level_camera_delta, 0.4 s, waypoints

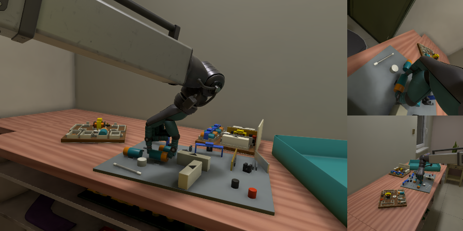R -27 204 568, 1 100 -1, -94 1 34, 24, tips 15 15 122, 14 75 123, 7 33 80, -8 30 72, -17 31 63. Base. Camera 244, 1 18 98, 100 -6 0

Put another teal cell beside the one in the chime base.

R469473534500522500485t501518497i502482497m500499494r500498494l501500496 B500500500
